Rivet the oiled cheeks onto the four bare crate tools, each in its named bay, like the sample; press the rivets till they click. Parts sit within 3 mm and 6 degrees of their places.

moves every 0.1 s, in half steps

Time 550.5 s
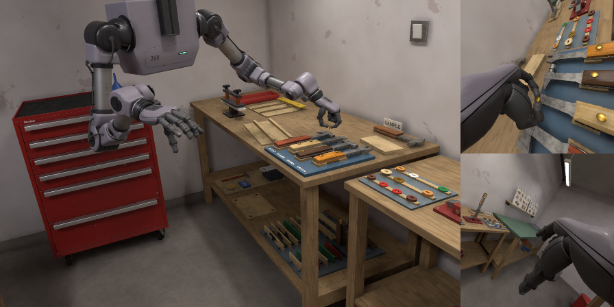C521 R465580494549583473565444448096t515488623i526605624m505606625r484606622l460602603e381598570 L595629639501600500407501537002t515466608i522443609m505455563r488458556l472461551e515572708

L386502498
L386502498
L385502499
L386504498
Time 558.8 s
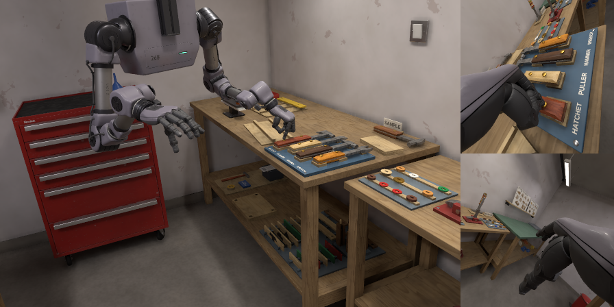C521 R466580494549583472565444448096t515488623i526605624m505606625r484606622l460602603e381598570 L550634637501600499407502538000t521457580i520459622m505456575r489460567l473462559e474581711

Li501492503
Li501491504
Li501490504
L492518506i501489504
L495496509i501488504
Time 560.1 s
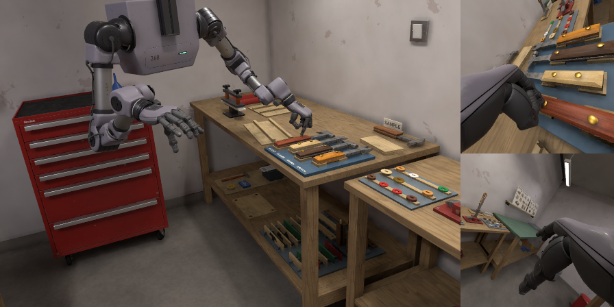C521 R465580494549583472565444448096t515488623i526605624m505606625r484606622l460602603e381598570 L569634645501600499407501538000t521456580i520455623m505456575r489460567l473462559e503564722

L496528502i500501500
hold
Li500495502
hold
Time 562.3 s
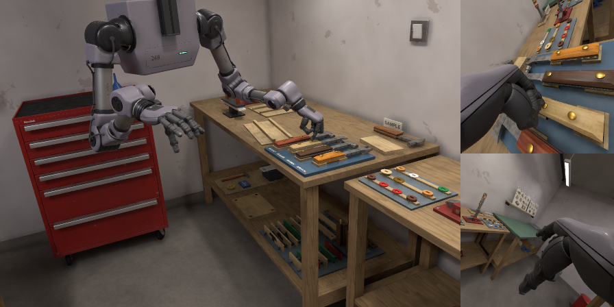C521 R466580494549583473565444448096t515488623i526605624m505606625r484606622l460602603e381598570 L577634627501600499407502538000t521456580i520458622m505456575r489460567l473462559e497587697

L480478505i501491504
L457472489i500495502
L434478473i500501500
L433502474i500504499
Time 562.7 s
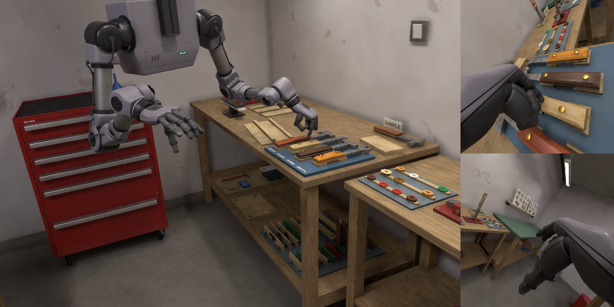C521 R465580494549583472565444448096t515488623i526605624m505606625r484606622l460602603e381598570 L569630626501600500407501537000t521456580i521449626m505456575r489460567l473462559e492589696

L452522483i500504499
L481526493i500502499
L495524498
L500522500
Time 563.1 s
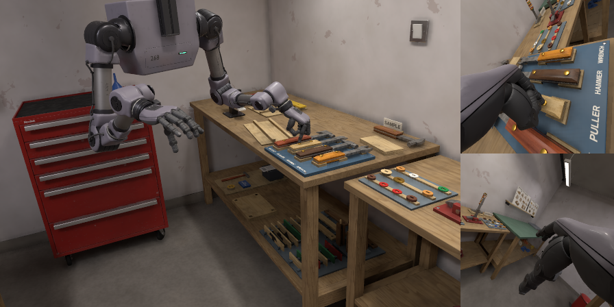C521 R465580494549583472565444448096t515488623i526605624m505606625r484606622l460602603e381598570 L563634623501600500407501538000t521456580i520455624m505456575r489460567l473462559e483593691

L498526501i500498501
L495526503i500494502
hold
hold
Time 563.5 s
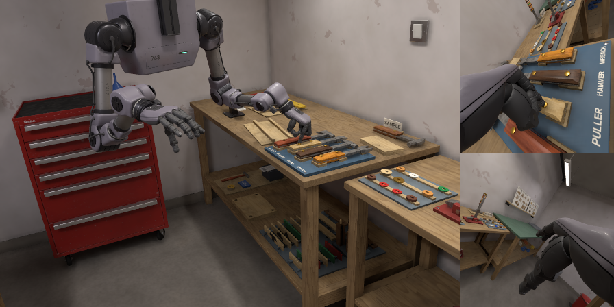C521 R466580494549583473565444448096t515488623i526605624m505606625r484606622l460602603e381598570 L564634623502600499407502538000t521457581i520459622m505456575r489460567l473462559e483593691

L491496500i501491503
L491472486i501490504
L497468446
L504480410i500498501
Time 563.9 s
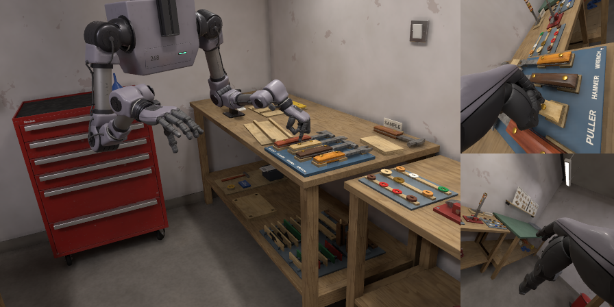C521 R465580494549583473565444448096t515488623i526605624m505606625r484606622l460602603e381598570 L563630619500600500407500538000t521456580i521451625m505456575r489460567l473462559e483595685

L503502402i500502499
L500518416
L499526456
L500526485i500501500
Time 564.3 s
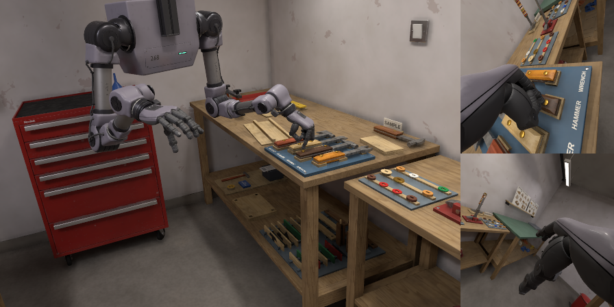C521 R465580493549583472565444448096t515488623i526605624m505606625r484606622l460602603e381598570 L563633602500600500407500538000t521456580i520453624m505456575r489460567l473462559e479600662

L500526500i500500501
L497528504i500498501
L494526505
Li500495502
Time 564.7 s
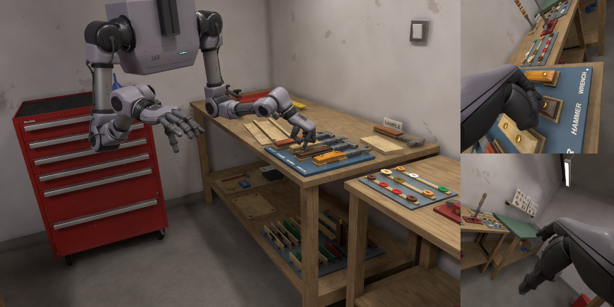C521 R466580493549583472565444448096t515488623i526605624m505606625r484606622l460602603e381598570 L564634601501600499407502538000t521457580i520459622m505456575r489460567l473462559e478600662

Li501494502
Li501493503
L490520507i501490504
L491498509i501489504
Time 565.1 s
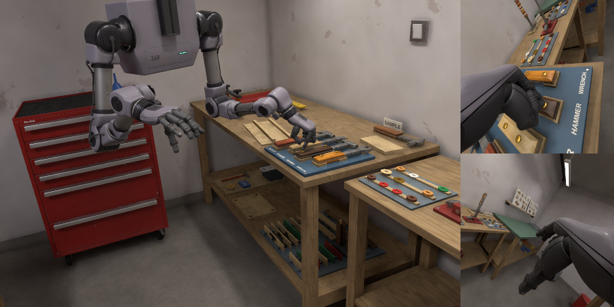C521 R465580493549583472565444448096t515488623i526605624m505606625r484606622l460602603e381598570 L564634601501600499407501538000t521456580i520458622m505456575r489460567l473462559e479600662

L501476511i501488504
L538470520i501490503
L576474531500500500500i500498501
L594488540i500501500
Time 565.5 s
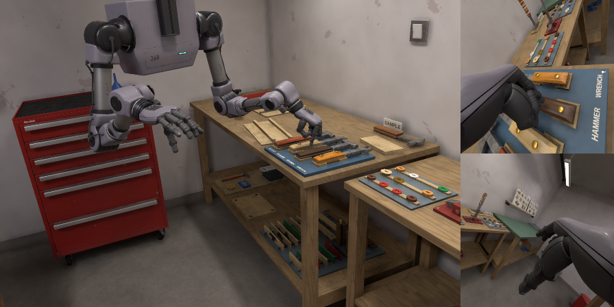C521 R465580493549583473565444448096t515488623i526605624m505606625r484606622l460602603e381598570 L573629606500600500407500538000t521456580i521451625m505456575r489460567l473462559e488599667

L592498541
L573512530
L550524521
L522528510
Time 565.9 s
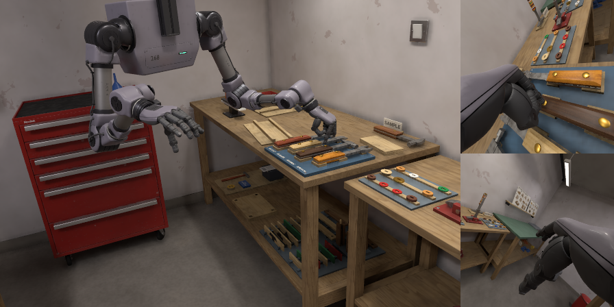C521 R465580494549583472565444448096t515488623i526605624m505606625r484606622l460602603e381598570 L587632612500600500407500538000t521456580i520453624m505456575r489460567l473462559e503594674

L505524502
L499522498
L496526500
L493526503i500497501
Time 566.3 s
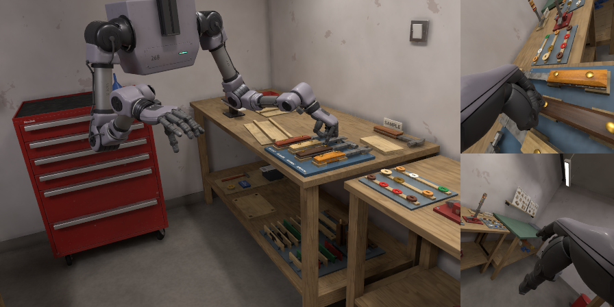C521 R466580494549583472565444448096t515488623i526605624m505606625r484606622l460602603e381598570 L588634611501600499407501538000t521457580i520459622m505456575r489460567l473462559e503594674

L489526505
hold
hold
L491496500i501494503
L493472490i501493503
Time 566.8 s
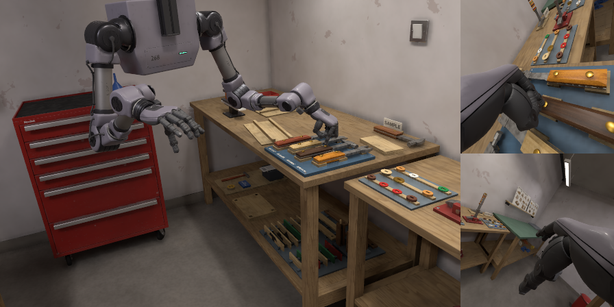C521 R465580494549583473565444448096t515488623i526605624m505606625r484606622l460602603e381598570 L588634611500600499407500538000t521457581i520456623m505456575r489460567l473462559e503594674

L511468453i501493502
L530478418i500498501
L533502410i500501500
L524518429
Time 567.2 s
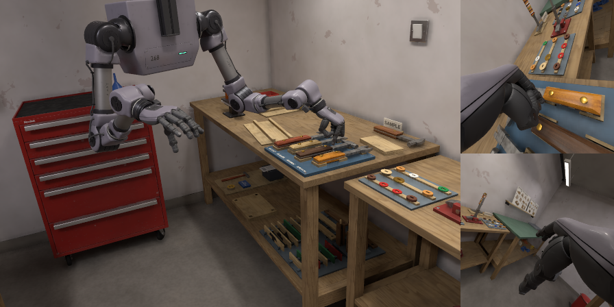C521 R465580493549583472565444448096t515488623i526605624m505606625r484606622l460602603e381598570 L592630598500600500407500538000t521456580i520452625m505456575r489460567l473462559e506595657

L513526465
L504526489
L500526500
L498526501
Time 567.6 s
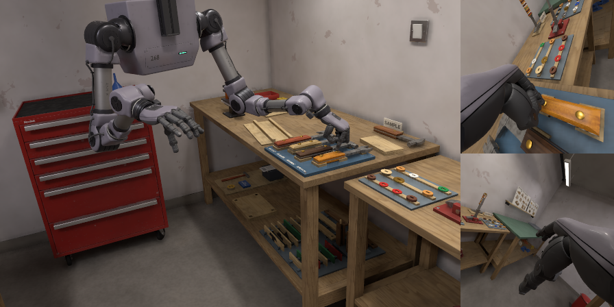C521 R465580494549583472565444448096t515488623i526605624m505606625r484606622l460602603e381598570 L594634593501600500407501538000t521456580i520457623m505456575r489460567l473462559e507594651

L493526503i500497501
Li500496501
hold
Li500495502
L491518504i501493503
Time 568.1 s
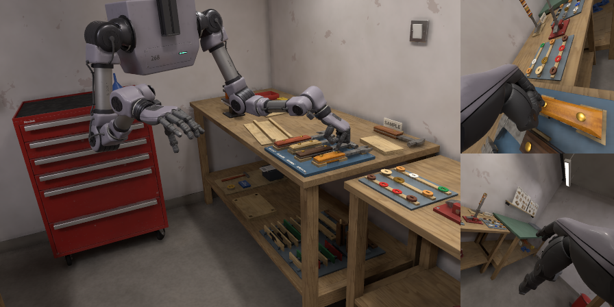C521 R466580494549583473565444448096t515488623i526605624m505606625r484606622l460602603e381598570 L595634593501600499407501538000t521458581i520459622m505456575r489460567l473462559e506594651

L488496503
L478474499i501492503
L450470483i501491503
L427480470i500498501
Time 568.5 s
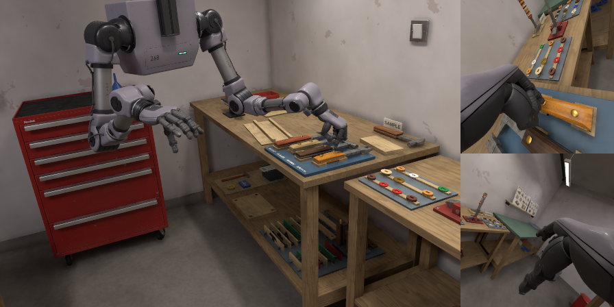C521 R465580494549583473565444448096t515488623i526605624m505606625r484606622l460602603e381598570 L590630592500600500407500538000t521456580i521452625m505456575r489460567l473462559e504595651

L424506469i500501500
L441522477
L470526488
L491524495
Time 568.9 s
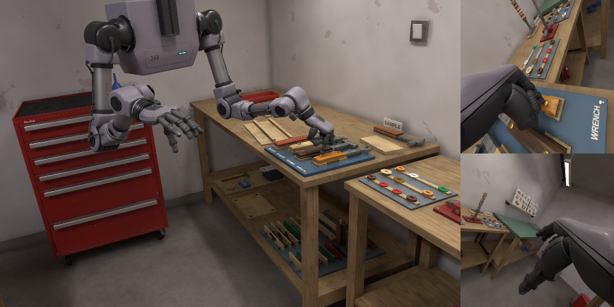C521 R465580493549583472565444448096t515488623i526605624m505606625r484606622l460602603e381598570 L577633587500600500407500537000t521456580i520453624m505456575r489460567l473462559e492598646

L500524500
L499526503i500498501
L494526505i500497501
L492526506
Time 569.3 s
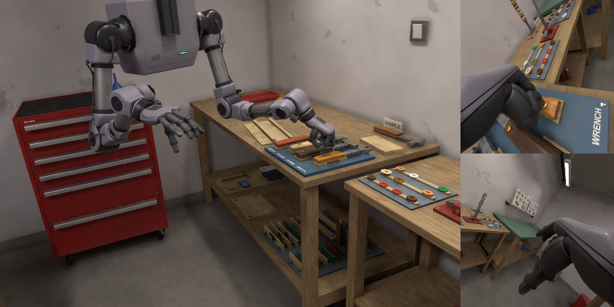C521 R466580493549583472565444448096t515488623i526605624m505606625r484606622l460602603e381598570 L579634586501600499407502538000t521457580i520459622m505456575r489460567l473462559e492598646

Li501494502
Li501491504
L488518508i501490504
L488492508i501490504
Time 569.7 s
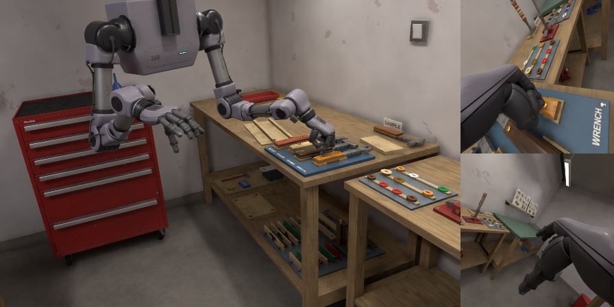C521 R466580493549583472565444448096t515488623i526605624m505606625r484606622l460602603e381598570 L579634586501600499407501537000t521456580i520458622m505456575r489460567l473462559e492598646

L492458506i501490504
L499416503
L504392498i500502499
L502402499i500505499
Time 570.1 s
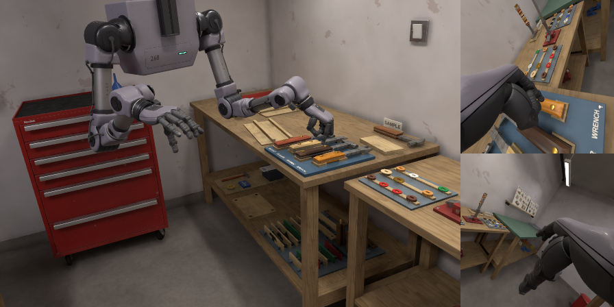C521 R465580494549583472565444448096t515488623i526605624m505606625r484606622l460602603e381598570 L577620587500600500407501537000t521456580i521449626m505456575r489460567l473462559e495597644

L500426500
L500458500i500503499
Li500502500
hold
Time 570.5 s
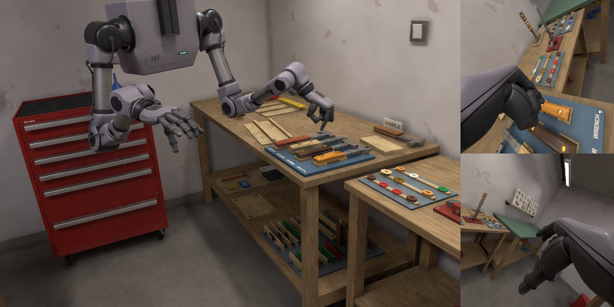C521 R465580494549583472565444448096t515488623i526605624m505606625r484606622l460602603e381598570 L577610587500600500407500538000t521456580i520453624m505456575r489460567l473462559e498596642

Li500499500
hold
Lt500499507i501489503m500501503
L500500500t498506527i502475506m500496522r500501513l500502506
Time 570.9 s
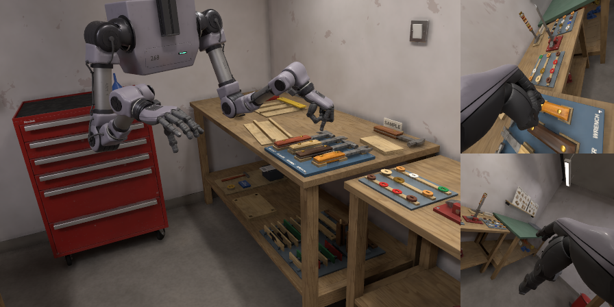C521 R465580494549583472565444448096t515488623i526605624m505606625r484606622l460602603e381598570 L577610587500600500407500538000t521456584i521451625m505457577r489460567l473463559e498596642

Lt496529542i504455504m500473543r500492537l500499527
Lt495553534i505449498m500448544r497456553l496475546
Lt496548517m500445527r495439541l489443539
Lt498529501i502481495m500469507r496449517l488441517
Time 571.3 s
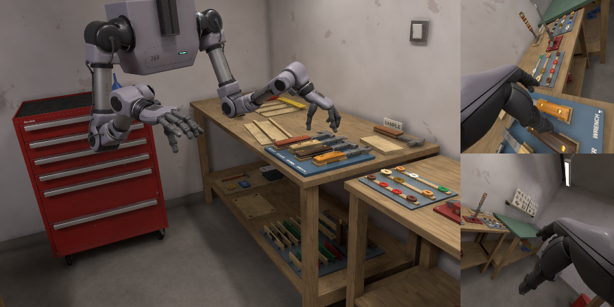C521 R465580494549583472565444448096t515488623i526605624m505606625r484606622l460602603e381598570 L577610587500600500407500538088t515506625i525402627m505404626r486413624l466425610e498596642

Lt499511498m500483500r498473501
Lr499487498l496484494
hold
Ll499496498
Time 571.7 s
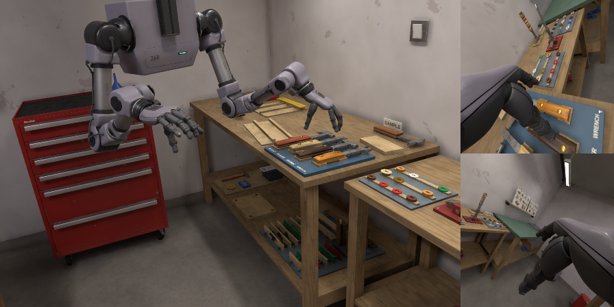C521 R465580494549583472565444448096t515488623i526605624m505606625r484606622l460602603e381598570 L577610587500600500407500538096t515512623i525399626m505394625r484394622l460399604e498596642

hold
hold
hold
hold
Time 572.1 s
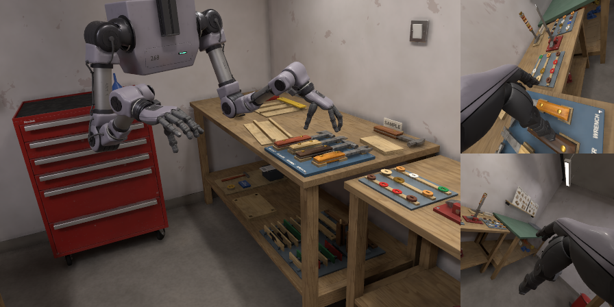C521 R465580494549583472565444448096t515488623i526605624m505606625r484606622l460602603e381598570 L577610587500600500407500538096t515512623i525399626m505394625r484394622l460398603e498596642

hold
hold
hold
hold
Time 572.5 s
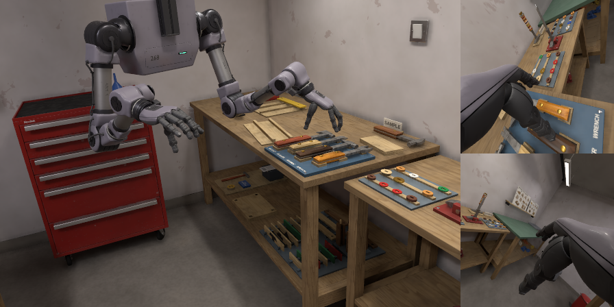C521 R465580494549583472565444448096t515488623i526605624m505606625r484606622l460602603e381598570 L577610587500600500407500538096t515512623i525399626m505394625r484394622l460398603e498596642

done
